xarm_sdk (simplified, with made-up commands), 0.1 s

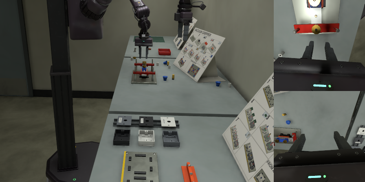R 494 -351 1155, 0 0 -100, -10 -100 0, 79. L 416 81 951, 0 0 -100, -93 38 0, 31. Base. Camera -57 -1633 1390, 23 91 -36, 97 -24 2
right.set_servo_cartesian([494.0, -351.0, 1154.9, -180.0, 0.0, -5.6])
right.set_gripper_position(611)
left.set_servo_cartesian([415.8, 81.3, 951.2, -179.8, -0.1, -112.2])
left.set_gripper_position(237)
base.move(0.0, 0.0, 0.0)

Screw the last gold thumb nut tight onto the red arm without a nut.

right.set_servo_cartesian([493.9, -350.1, 1155.1, -180.0, 0.0, -5.6])
left.set_servo_cartesian([418.2, 133.0, 949.2, -179.9, -0.1, -100.6])
left.set_gripper_position(248)
